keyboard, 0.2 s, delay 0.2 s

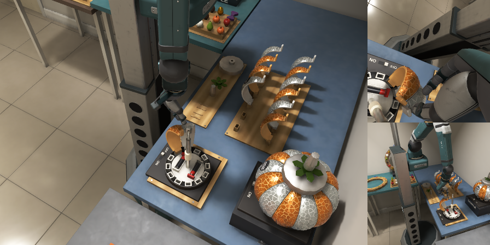R -11 768 604, 38 89 -25, -48 42 77, 9, tips 16 29 124, 15 62 125, 7 44 69. Base. Camera 978, 0 79 61, 100 0 0

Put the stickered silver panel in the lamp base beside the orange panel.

> d13 r4 w25 q21 l6 x1 middle 1 0 1
